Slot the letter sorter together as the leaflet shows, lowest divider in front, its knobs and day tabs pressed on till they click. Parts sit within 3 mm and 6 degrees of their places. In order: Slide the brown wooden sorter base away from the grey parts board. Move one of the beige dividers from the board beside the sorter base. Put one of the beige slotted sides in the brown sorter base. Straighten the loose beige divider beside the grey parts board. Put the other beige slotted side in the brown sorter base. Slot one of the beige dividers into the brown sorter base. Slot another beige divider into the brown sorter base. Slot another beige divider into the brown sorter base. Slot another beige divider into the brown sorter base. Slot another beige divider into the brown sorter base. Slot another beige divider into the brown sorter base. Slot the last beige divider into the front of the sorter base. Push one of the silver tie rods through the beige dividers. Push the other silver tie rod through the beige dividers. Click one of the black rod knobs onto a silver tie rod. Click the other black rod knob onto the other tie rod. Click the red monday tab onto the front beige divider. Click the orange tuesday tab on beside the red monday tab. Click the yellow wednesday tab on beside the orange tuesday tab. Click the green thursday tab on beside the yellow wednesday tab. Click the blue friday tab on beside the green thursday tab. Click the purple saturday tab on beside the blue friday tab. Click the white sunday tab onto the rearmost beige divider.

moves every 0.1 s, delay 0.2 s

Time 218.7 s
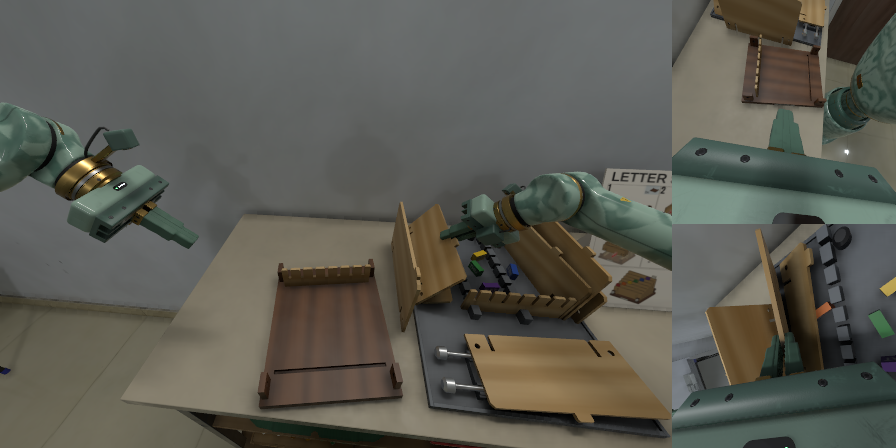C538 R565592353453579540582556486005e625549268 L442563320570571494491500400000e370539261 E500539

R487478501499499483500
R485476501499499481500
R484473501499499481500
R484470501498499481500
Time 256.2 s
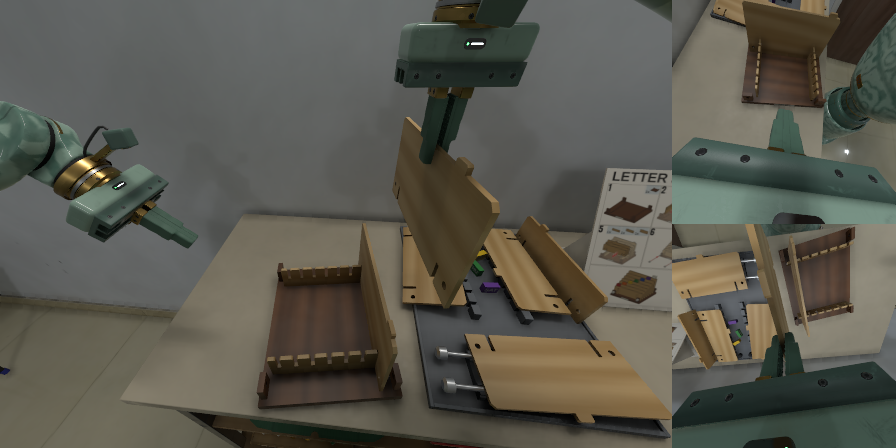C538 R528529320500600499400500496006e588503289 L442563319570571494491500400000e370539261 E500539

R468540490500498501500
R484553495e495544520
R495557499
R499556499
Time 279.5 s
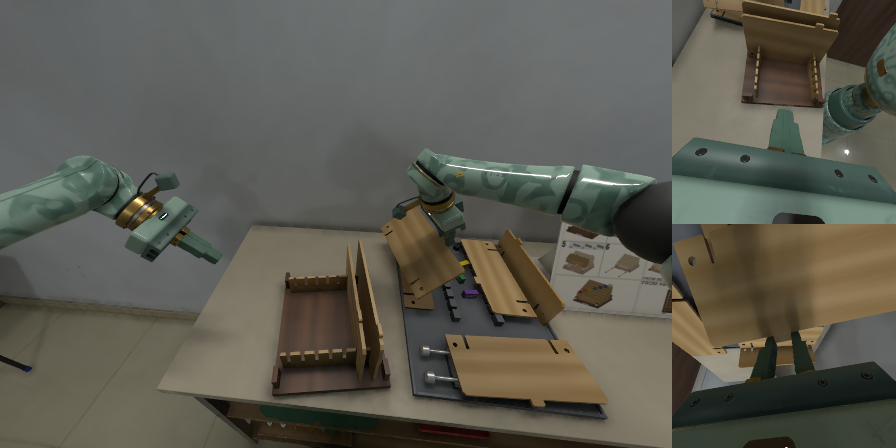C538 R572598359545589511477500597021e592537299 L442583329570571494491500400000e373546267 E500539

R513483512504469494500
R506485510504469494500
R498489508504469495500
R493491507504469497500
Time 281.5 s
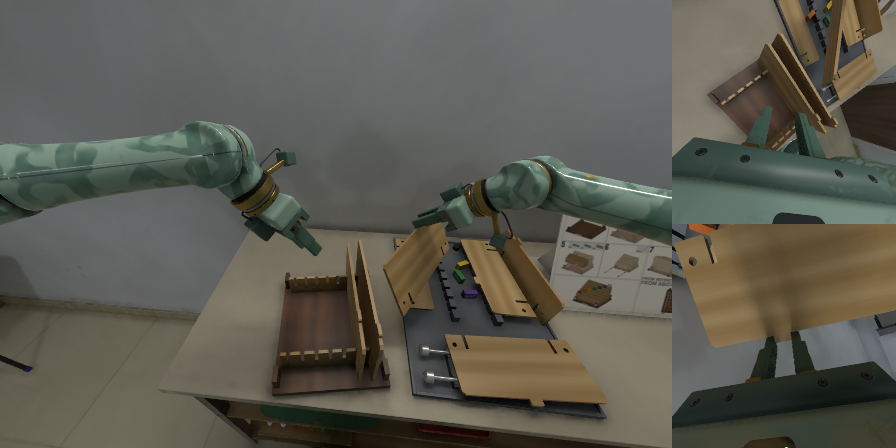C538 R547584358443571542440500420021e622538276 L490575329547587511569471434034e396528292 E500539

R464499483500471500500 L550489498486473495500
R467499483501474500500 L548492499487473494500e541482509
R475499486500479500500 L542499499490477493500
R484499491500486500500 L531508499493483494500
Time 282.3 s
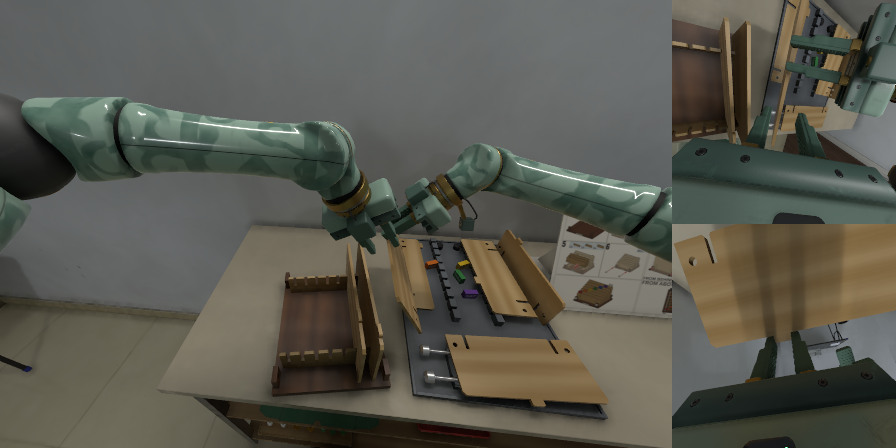C538 R527583348429570503495500400021e609541289 L522574329550586515587451495034e426517301 E500539

R500499499
hold
hold
hold
hold
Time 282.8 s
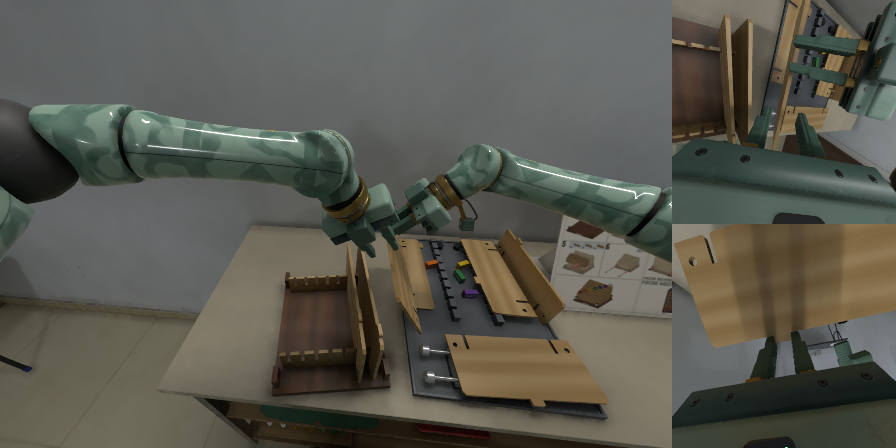C538 R527583348429570503495500400021e609542289 L522576329550585515586450495034e426518301 E500539

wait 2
L503505500
L506511502
L509516502500499501500
L511518502
L511517501
L510516500
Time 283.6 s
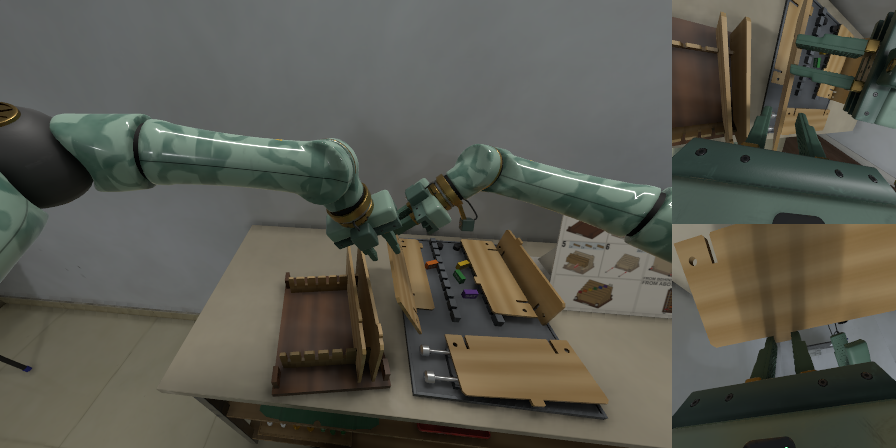C538 R527583348429570503495500400021e609542289 L525581330549586515587451495034e430521303 E500539

L508514499
L506511498
L503506499
hold
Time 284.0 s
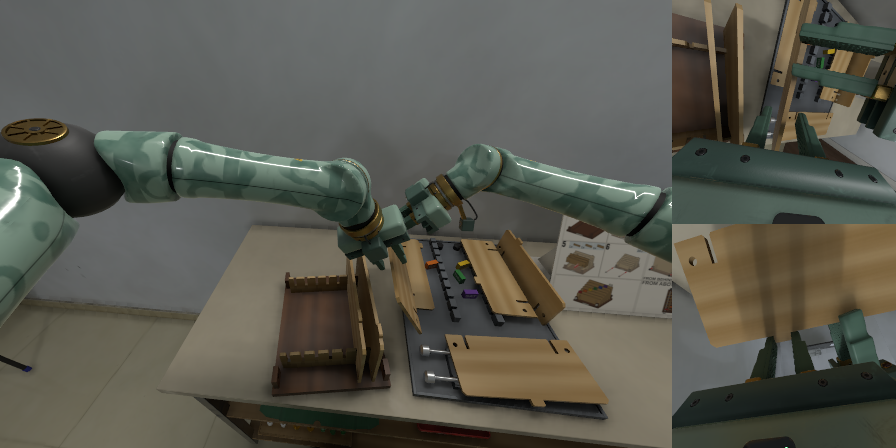C538 R527583348429570503495500400021e609542289 L528587330549586515587451495034e433524304 E500539

hold
L500499499501500500466
hold
L500499499500500500500
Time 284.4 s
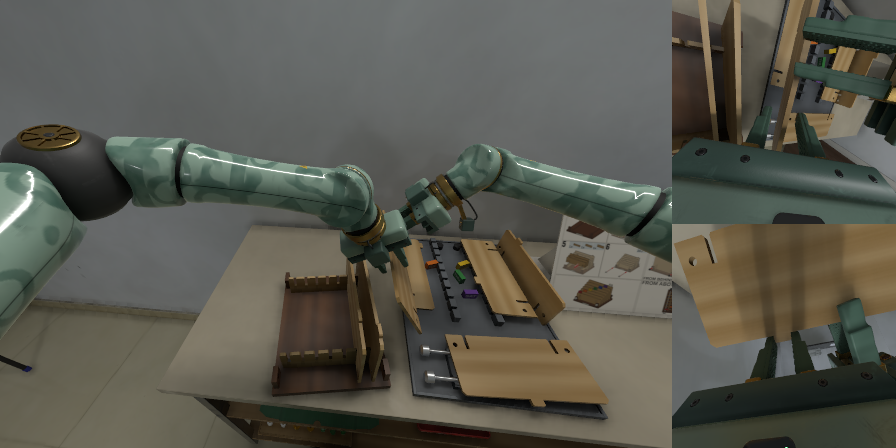C538 R527583348429570503495500400021e609542289 L529589330549586515587451496034e434525304 E500539

hold
R500499500500500499500
hold
hold
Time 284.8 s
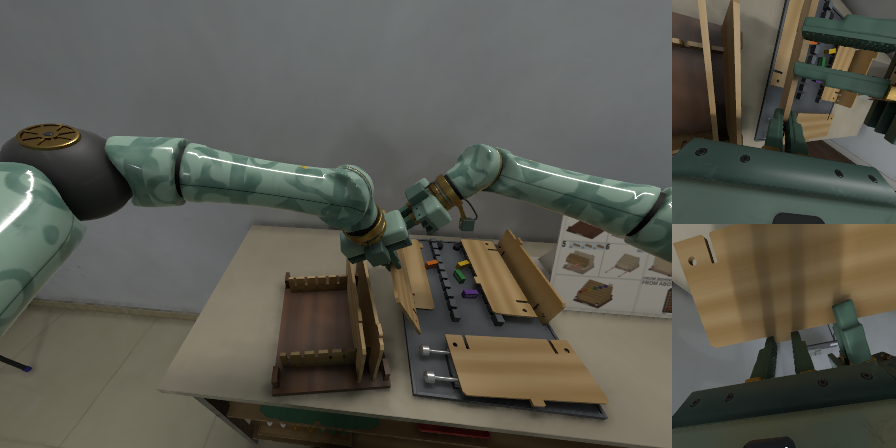C538 R527583348429570503495499400021e609542289 L529588330549586516587451495005e434525304 E500539

R500499499500500500517 L500500499
hold
hold
hold
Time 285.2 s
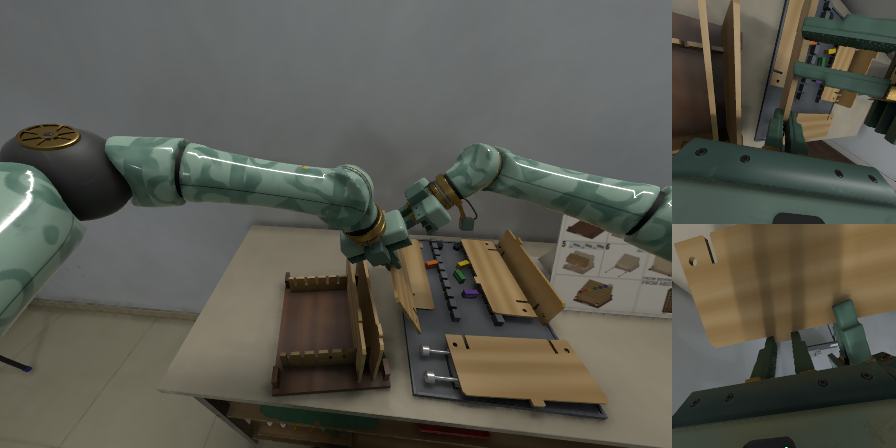C538 R527583348429571503495499400023e609541289 L529588330549586516587451495005e434525304 E500539

R502498499
R507493499
R514485499
R522478498
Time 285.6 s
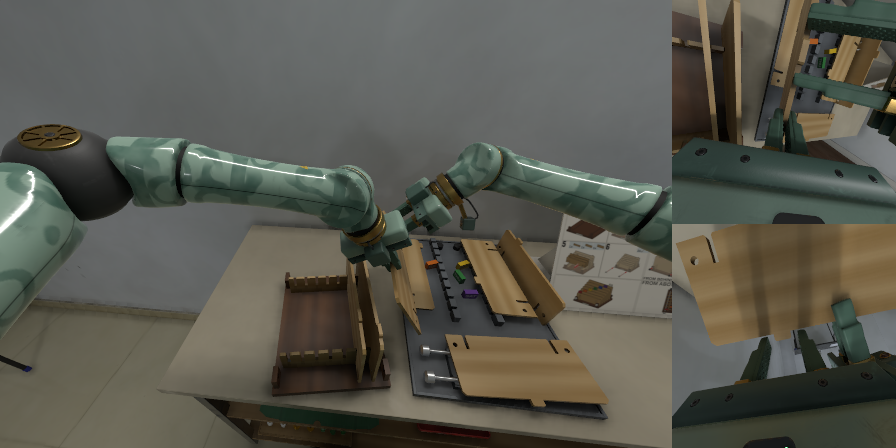C538 R527583348429571503495499400038e609541289 L529589330549586515587451495005e434525304 E500539

R529478493500497498500 L500495499500501500500
R533485484500491496500 L500490499500502501500
R535498473501484492500 L500480500501503503500
R536514461501477488500e512489487 L500468501501504505500
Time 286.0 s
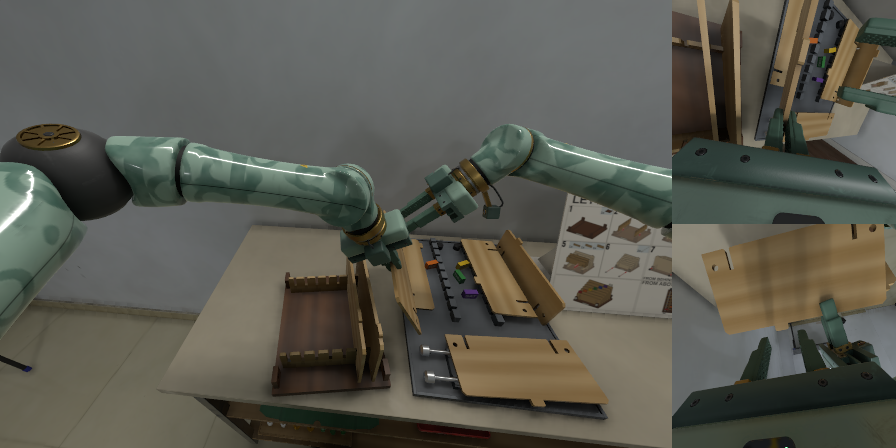C538 R537575346430572501498500400038e613538285 L529588330549586515587451495005e434525304 E500539

R536524455502472486500e512491486 L500459501501506507500
R536528453504470486500e512493486 L500454500501508507500
R536529454505471486500 L499460500502514508500
R536528455506471487500 L497469501503522509500
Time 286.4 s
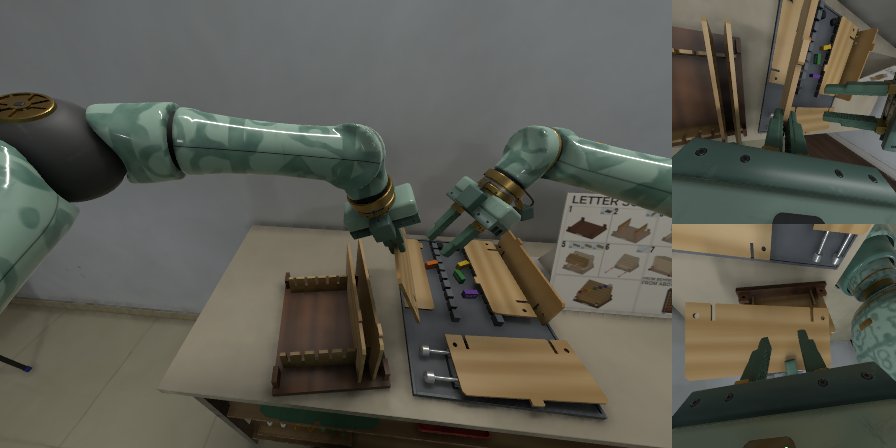C538 R552581331445582483531500405038e619534280 L529574330543590512590458488005e437519303 E500539

R535527458507472488500 L495479501504528510500
R532526462508474489500 L493486501504531509500
R530526464508476490500 L493490500505532508500
R528524467508477492500 L493491500507531507500
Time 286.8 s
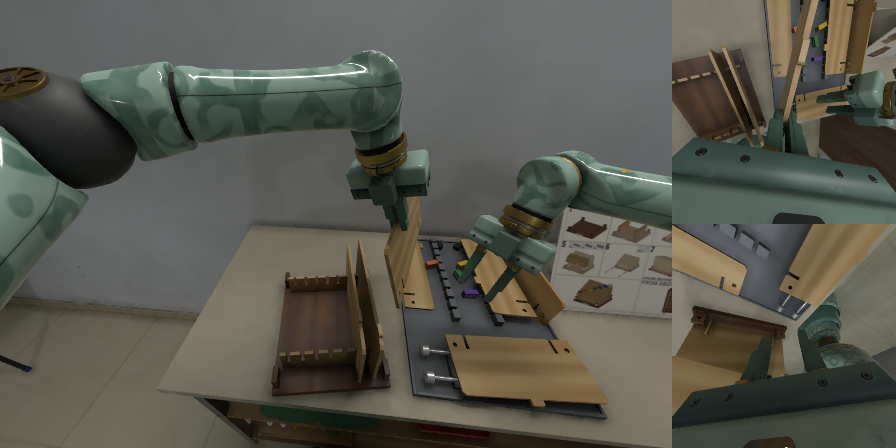C538 R566592313469592475565501424038e625533271 L528562331533594503585471457005e442514301 E500539

R527524468509477493500 L493491498508531507500
R526524468509478494500 L493492497508531506500
R526525469509478495500 L493493497508531505500
R525524470510478496500 L491494498508531504500
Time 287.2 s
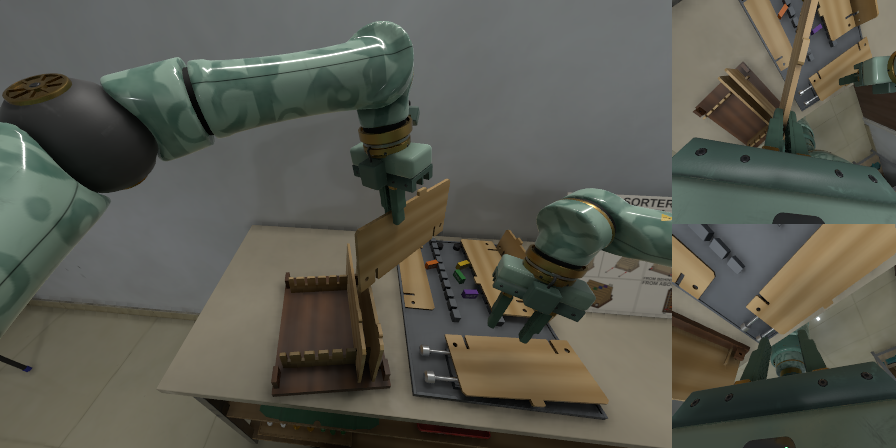C538 R578603300487597480586501449038e632535260 L525559330523597498559485421005e447515301 E500539

R525524470510478496500 L488495498509532503500
R523523471510479497500 L486496498509532501500e488504503
R519518476508483498500 L484498499508531500500e484505503
R513513483506488499500 L482499500508532500500e482511504
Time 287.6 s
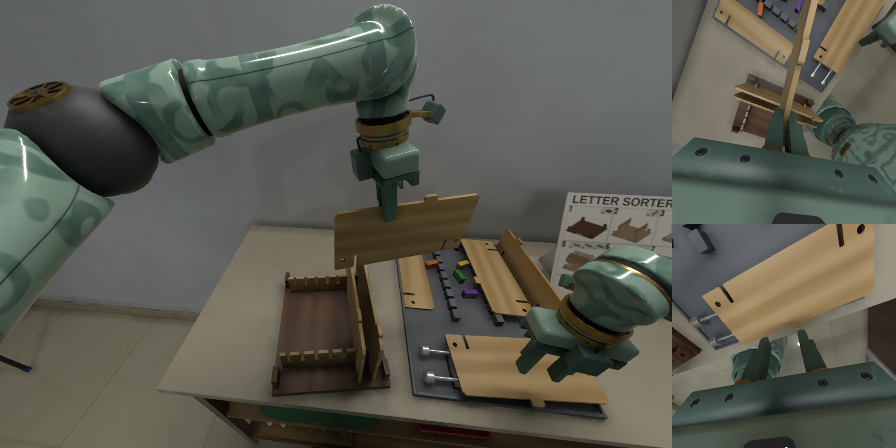C538 R588613287498600492598501479038e637540243 L521557329518598501518498402005e446517302 E500539

R507507490504493499500 L482500500508532499500e479515504
R503503496 L482500501507532498500
L482500501507532497500
L482500501507532496500
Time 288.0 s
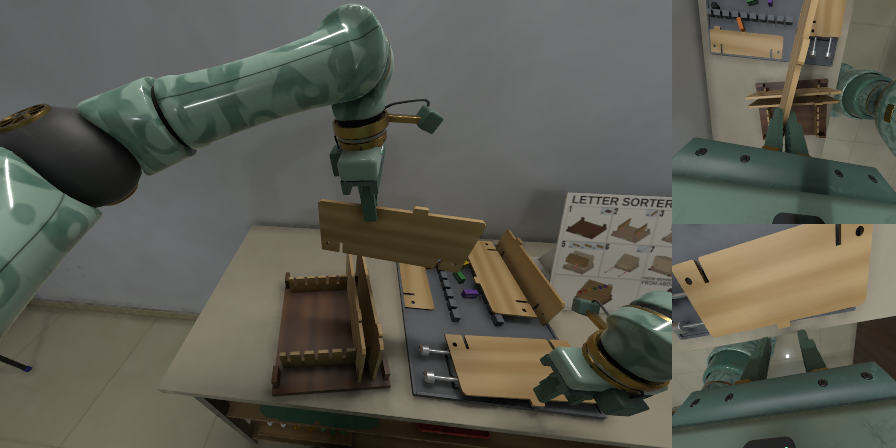C538 R593618281500600500600500495038e639543229 L514557329520598504472509405005e438521303 E500539

L481500502507532496500
L481500502506532495500
L480501503504532495500
L479503504503533495500
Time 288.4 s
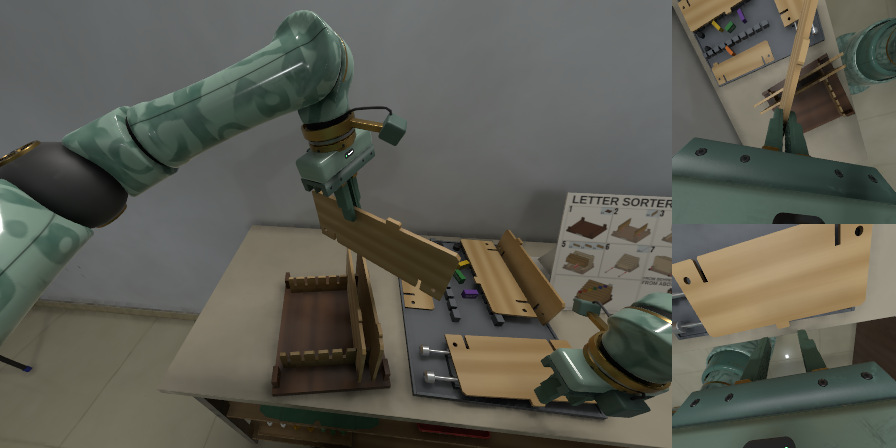C538 R594618281500600500600500495038e639543229 L506557330526596503433520429005e430529304 E500539

L477504506502533496500
L476505508501533498500
L482512508500529503500
L493525506499521509500
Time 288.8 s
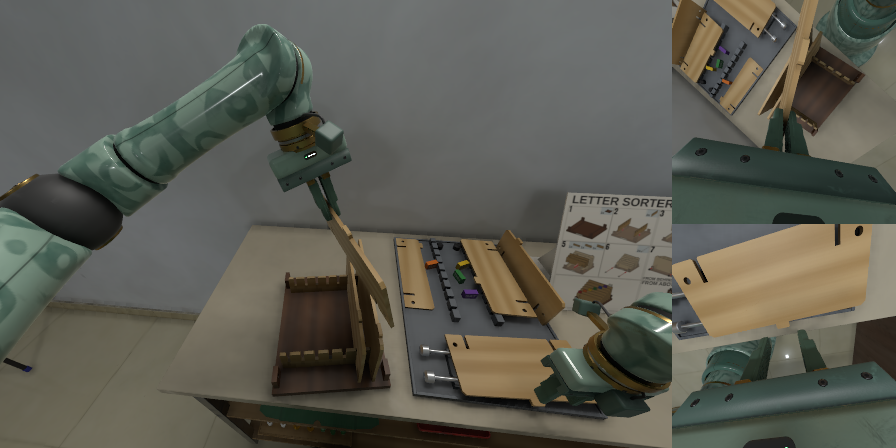C538 R594618281500600500600500494038e639543229 L497559332532595492409528468005e424538304 E500539

L505534503498512513500
L513537501499505513500
L514536500500501511500e527514502
L512533499500500509500e522516500
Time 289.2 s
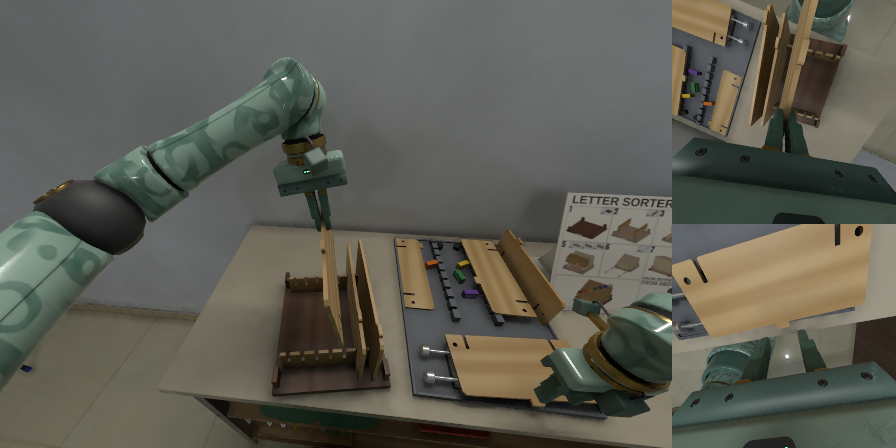C538 R594618281500600499600500494038e639543229 L495570335516597483401515494005e429540305 E500539

L509529499500500506500
L508524499500499505500
L506520499500499504500
L505515498500500503500
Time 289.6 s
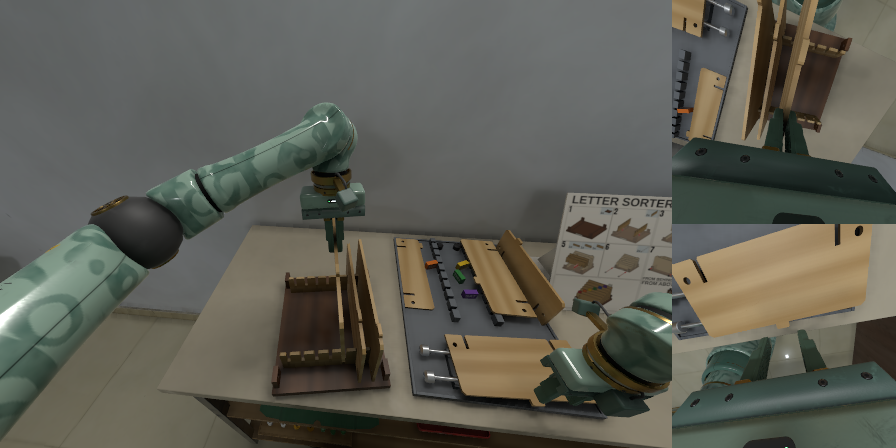C538 R594618281500600499600500494038e639543229 L500584335504598483400503494005e438546305 E500539

L503510499
hold
hold
L500499499
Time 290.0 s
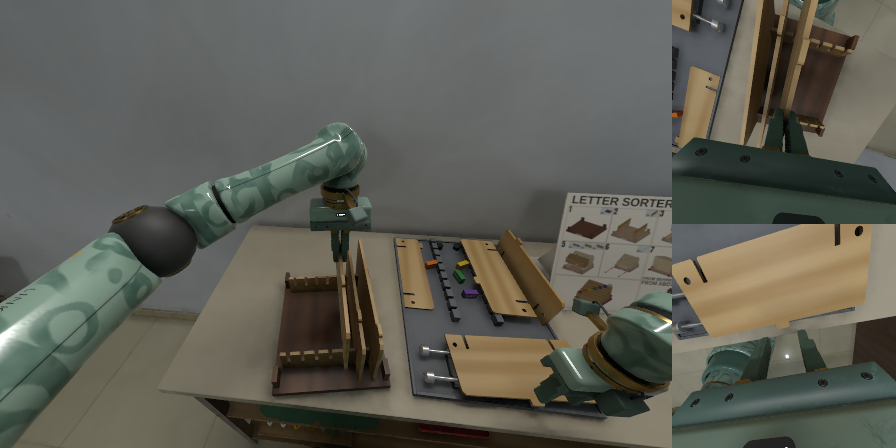C538 R594618281500600500600500494038e639543229 L501590335500599483400499494005e442549305 E500539

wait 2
L500500499
L500502499
L500503498499500500500
L500504498
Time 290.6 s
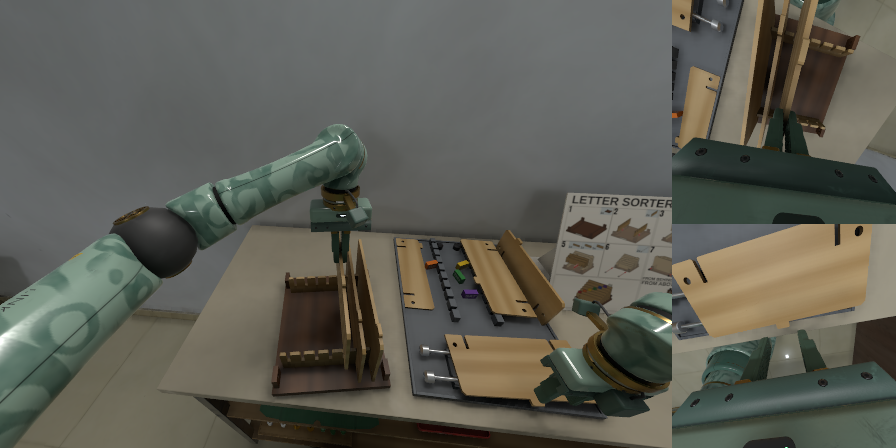C538 R594618281500600499600500494038e639543229 L502590335501599483400500494005e442550305 E500539

L500505498
L500505499
L499505500
L500505499
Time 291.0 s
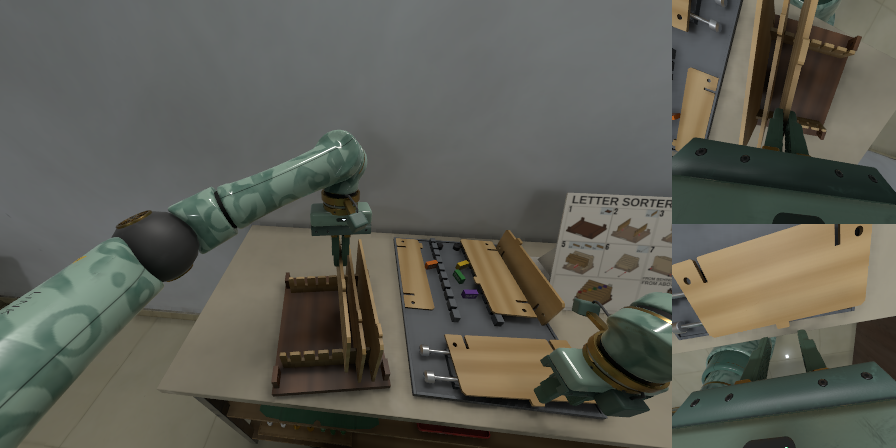C538 R594618281500600499600500494038e639543229 L502592334501598482400499494005e442551305 E500539

L500505499
L500505500
L499505500
L500505499
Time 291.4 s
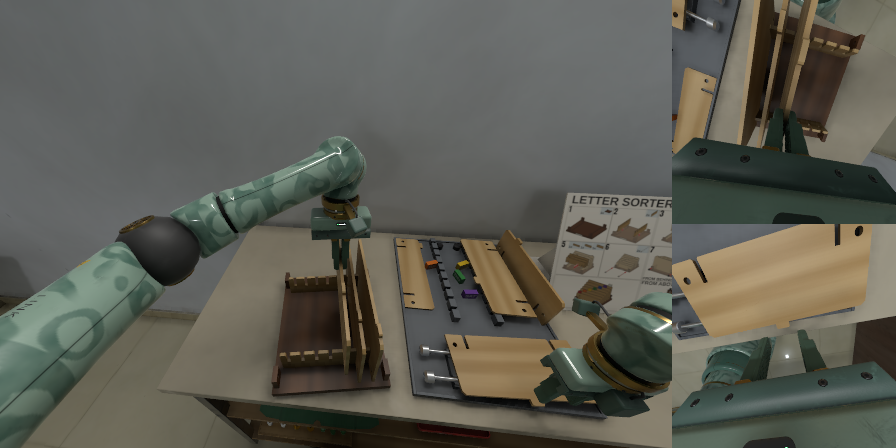C538 R594618281500600499600500494038e639543229 L502595334501598482400499494005e442553304 E500539

L500505499
L500505499
L500504500
L500504500
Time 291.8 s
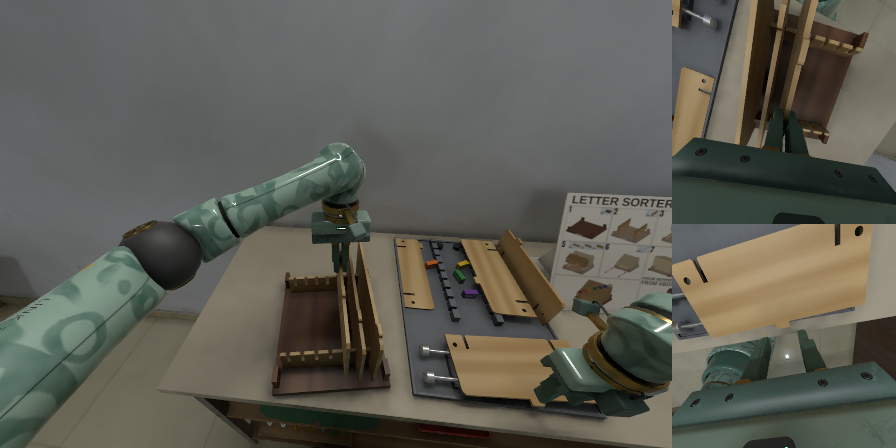C538 R594618281500600499600500494038e639543229 L502597334501598482400499494005e442555304 E500539

L500505499
L500505499
L499505500
L500505500
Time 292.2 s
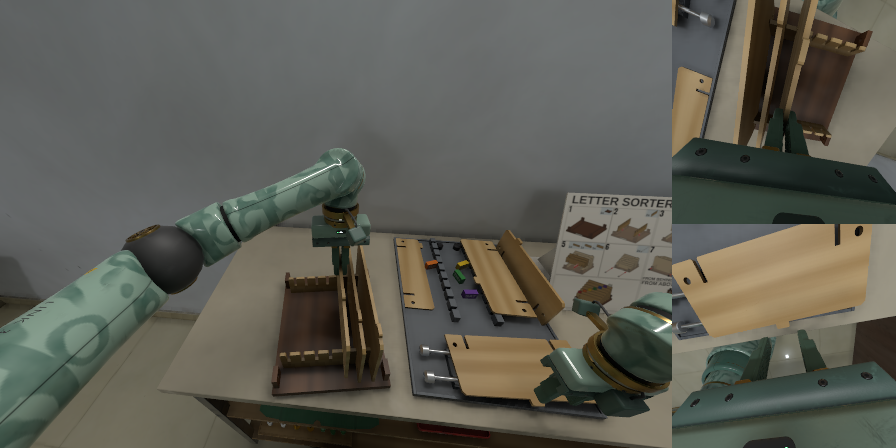C538 R594618281500600499600500494038e639543229 L502600334501598482400499494005e442556304 E500539

L500505499
L500505499
L499505499
L500505500
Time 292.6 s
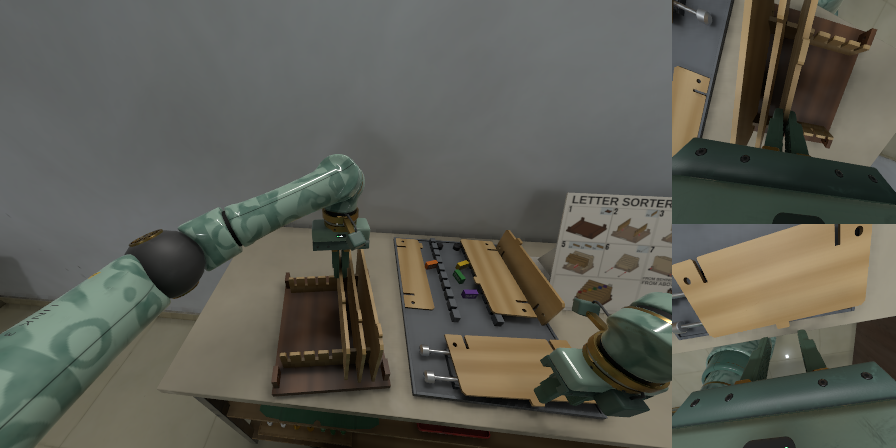C538 R594618281500600499600500494038e639543229 L502602334501598482400499494005e442558303 E500539

L500504500
L500504499
L500505499
L500505499
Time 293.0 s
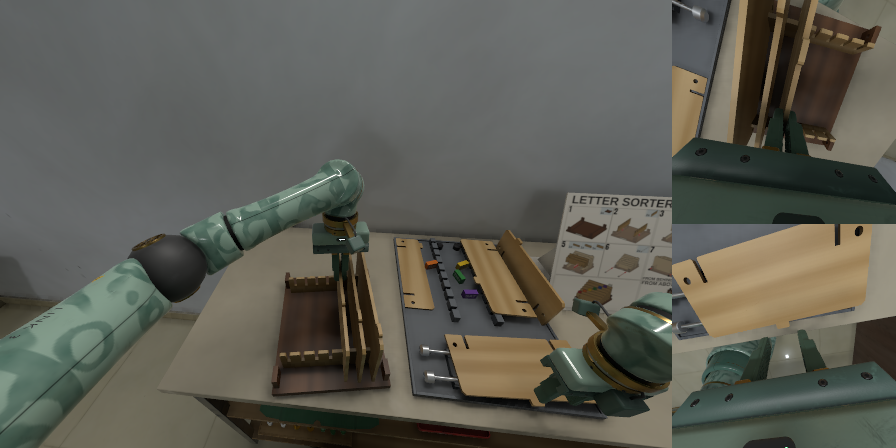C538 R594618281500600499600500494038e639543229 L502604334500598482400499494005e443560303 E500539

L500505500
L500504500
L499503499
hold
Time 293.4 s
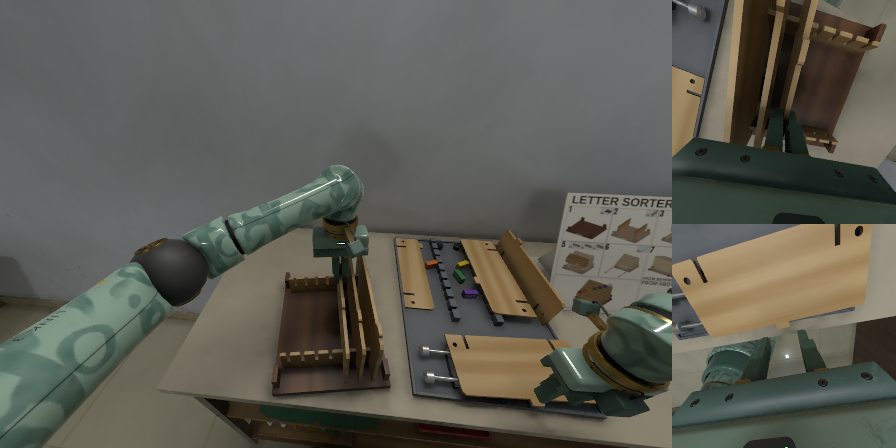C538 R594618281500600499600500494038e639543229 L502607334500598482400499494005e443561303 E500539

hold
L500500500
L500500500500500500500
hold
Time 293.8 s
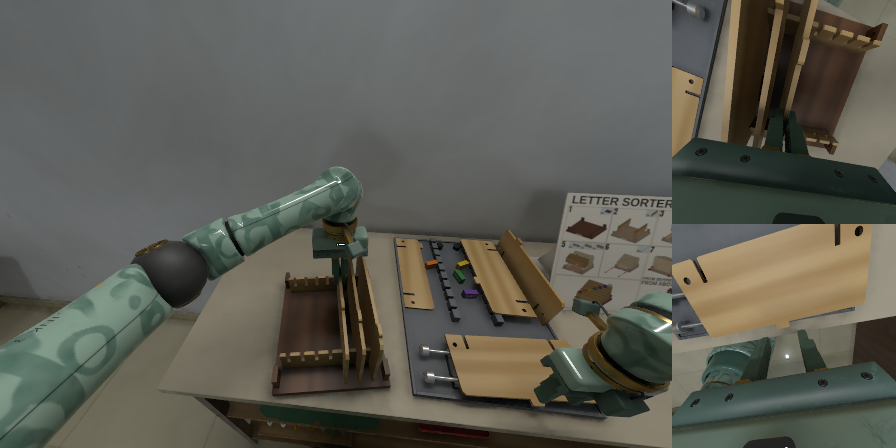C538 R594618281500600500600500494038e639543229 L502607334501598482400500494005e443562302 E500539

L500500500500500500510
L500500500500500500509
hold
L500500499
